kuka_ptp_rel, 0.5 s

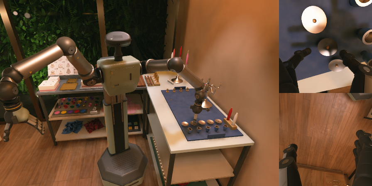R joints 149 17 121 83 40 61 68, 439 -631 360, 0 0 -100, 0 100 0, 126, tips 0 -75 145, 23 74 147, 0 74 147, -23 74 147. L joints 113 2 130 102 44 16 -60, 455 496 69, -2 2 -100, 66 -75 -3, 64, tips 0 42 145, 23 -103 129, 0 -40 146, -23 -102 129. Torso joints 777. Base. Camera 1221 -414 914, -78 40 -48, 45 89 1

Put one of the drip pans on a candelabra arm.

R: PTP_REL {A1 0.12, A2 -0.05, A3 -0.12, A4 0.10, A5 0.05, A6 0.01, A7 -0.06}
L: PTP_REL {A1 -5.23, A2 -1.60, A3 -0.89, A4 -1.46, A5 2.06, A6 -3.98, A7 2.86}
L: GRIP(48.5)
L: SET_thumb({thumb_x 0.0, thumb_y -8.1, thumb_z 0.1})
L: SET_middle({middle_x 0.0, middle_y 9.3, middle_z 0.0})
